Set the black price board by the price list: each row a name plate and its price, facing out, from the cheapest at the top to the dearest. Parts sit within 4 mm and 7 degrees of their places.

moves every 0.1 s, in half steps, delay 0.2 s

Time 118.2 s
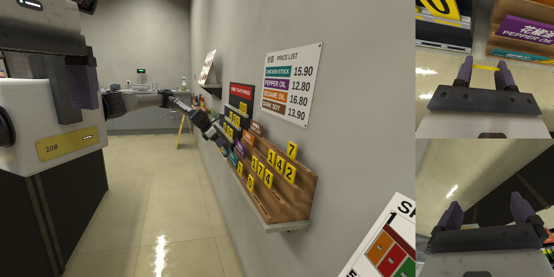C517 R456508301500600500462500407094e377477289 L519585504566574511516500401045e429537557

L493498607
L508500600
L532502569
L549504533
L540512509
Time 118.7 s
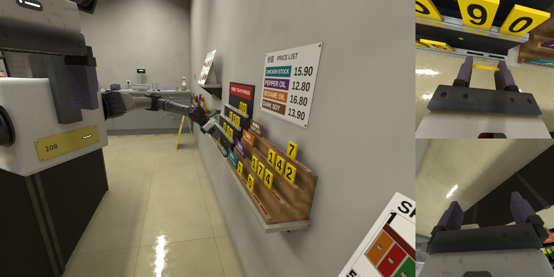C517 R456509301500600500462500408094e377477289 L518586532566575511516500401045e415541560

L516520503
L500516500
hold
L502500499
hold
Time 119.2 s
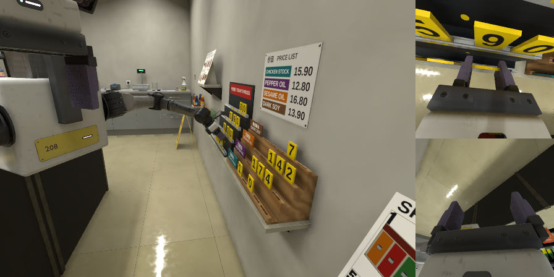C517 R456508301500600500462500407094e377477289 L524589535566574511516500401045e419539559

hold
hold
L500508500
L499516498
L499522498
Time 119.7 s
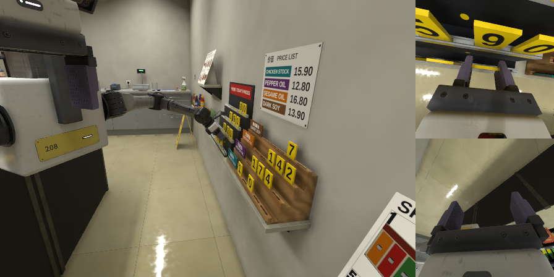C517 R456508301500600500462500407094e377477289 L524589535566574511516500401045e420539559

L500522500
L501520502
L501516502
L500510500
hold
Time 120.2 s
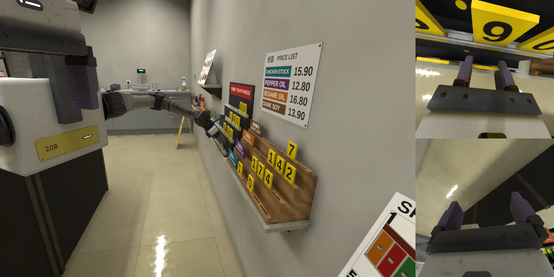C517 R456508301500600500462500407094e377477289 L525594535566574511516500401045e421539559

hold
L500502500500498500510
L500502500500498500505
hold
hold
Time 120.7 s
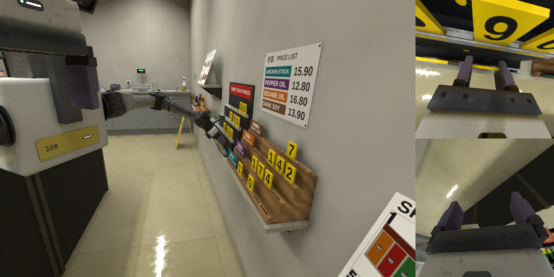C517 R456508301500600500462500407094e377477289 L524595535566574512517500401045e421539559

hold
hold
hold
hold
L486482497e481510505
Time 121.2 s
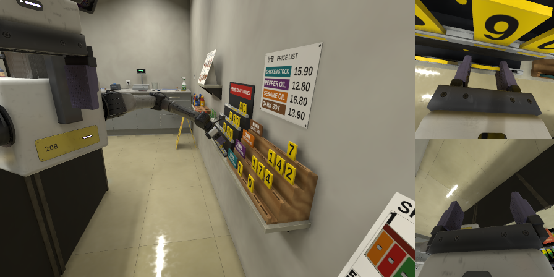C517 R456508301500600500462500408094e377477289 L525595535566574512517500402050e421539559

L473466491e465514509
L465458475e467510508
L470458449e484502504
L490474423e523498493
L509492405
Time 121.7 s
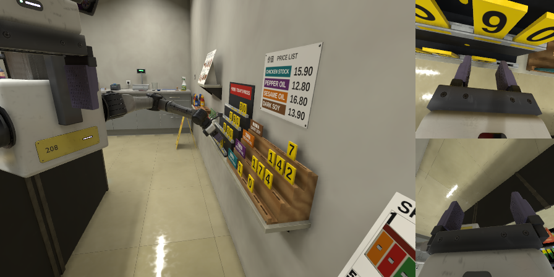C517 R456508301500600500462500407094e377477289 L519588531566574512517500402050e416541560

L519500397
L519502397
L519500397
L517502397
L517502397
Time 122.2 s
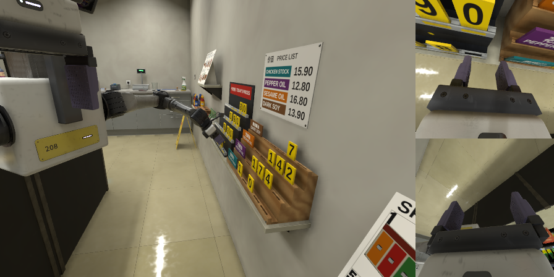C517 R456508301500600500462500408094e377477289 L521586505566574512517501402050e436535554

L517500397
L518500395
L519502397
L519500397
L517500397e573482421
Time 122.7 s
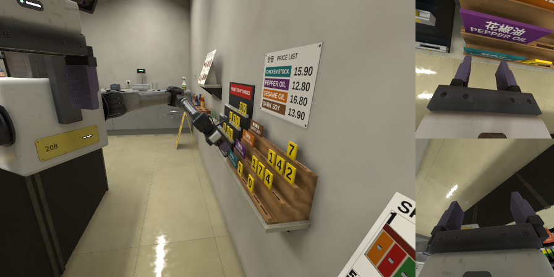C517 R456508301500600500462500407094e377477289 L526587477566574512517501402050e460528538

L517500397e568482414
L517500397e561484413
L517500397e556494410
L517500397e550494406
L517502397e544496407
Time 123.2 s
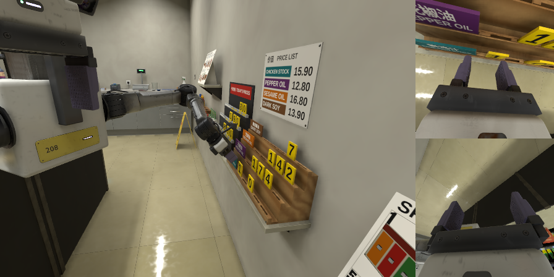C517 R456508301500600500462500407094e377477289 L531587449566574512518500402050e478525514

L518502401e536502409
L517502410e528504417
L517508425e521506426
L519510448e513506448
L518514470e507506467
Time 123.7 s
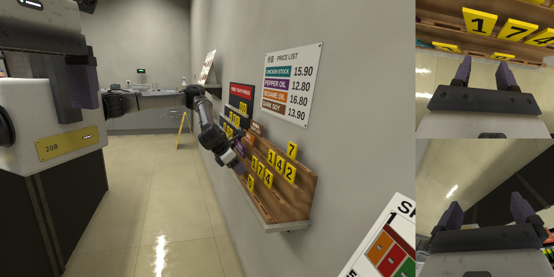C517 R456508301500600500462500408094e377477289 L536587423566574512518501402050e487525490

L510510488
L503504497
L501500502497500499500
hold
hold
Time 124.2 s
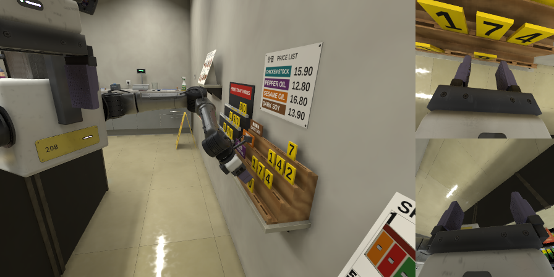C517 R456508301500600500462500407094e377477289 L539590417566574512517500402050e488527486

L500500500
L502502499
L513514501
L523526504
L524528506
L518522504500502500500
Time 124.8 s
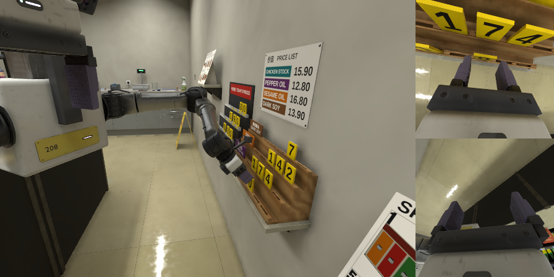C517 R456508301500600500462500408094e377477289 L541591417566574511518499402050e488528485

L513514501
L509508501
L504504500
hold
hold
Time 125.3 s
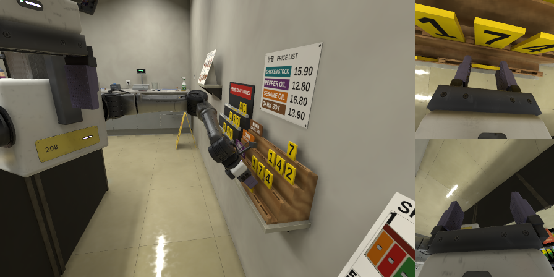C517 R456508301500600500462500408094e377477289 L545596418566574511517499401050e488531484

L500500500500500500488
hold
hold
hold
hold
hold
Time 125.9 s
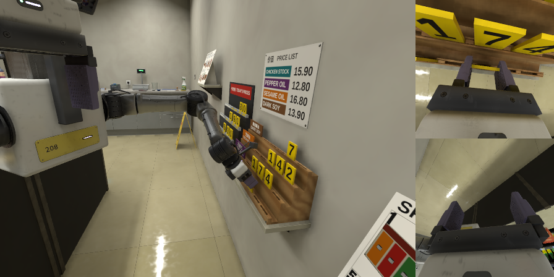C517 R456508301500600500462500407094e377477289 L545596418566574511517499401045e488531484

L500496500
L500486500500500500490
L500476500
L500472500
L500476500
hold
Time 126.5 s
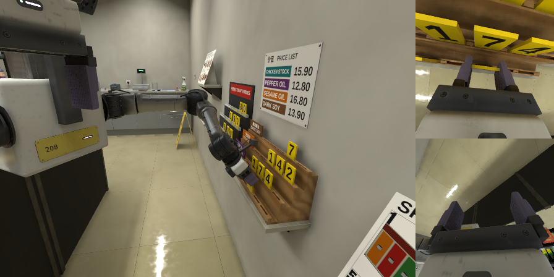C517 R456508301500600500462500407094e377477289 L545592418566574511517499401045e488529485

hold
hold
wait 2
L484486497e499482498
L468476499e497480510
L453476516e494484528
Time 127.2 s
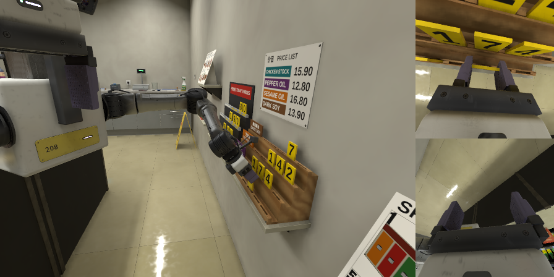C517 R456508301500600500462500408094e377477289 L544590418566574511517500401045e488527486

L445486540e487488552
L453494573e479490574
L469496599
L480498610
L482500611
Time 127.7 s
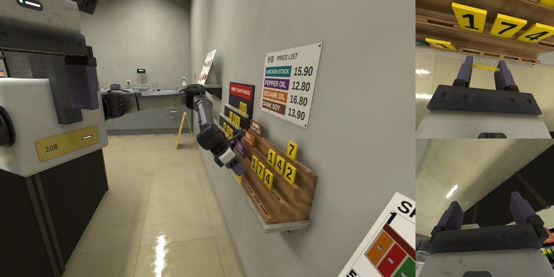C517 R456508301500600500462500408094e377477289 L532585432566574511516499401045e483524502

L483500609e446504600
L481500610e439504594
L481500610
L481500610
L481500610502498499500
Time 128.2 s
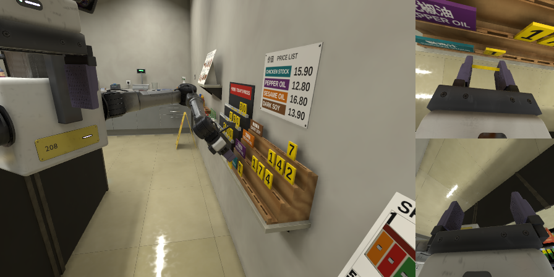C517 R456509301500600500462500408094e377477289 L527585459566574510516499401045e467526529

L481500610
L483500607
L481500610
L481500610
L483500609
